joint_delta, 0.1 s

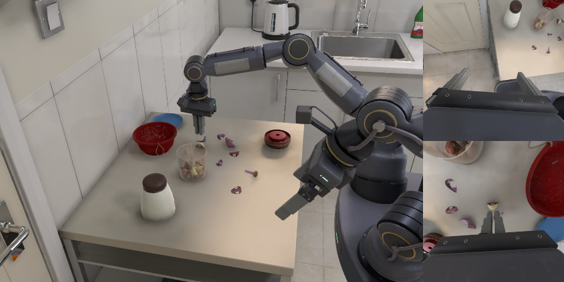R joints 3 53 12 50 -30 81 -69, 633 -232 948, -1 0 -100, 98 -20 -1, 5. L joints -35 -35 -14 116 -31 72 6, 310 283 1150, 53 -12 -84, -21 -98 0, 110. Torso joints 484. Base. Camera 315 846 1610, 21 -82 -53, -97 -23 -3

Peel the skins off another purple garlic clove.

R507496501523497478494503 B500500500
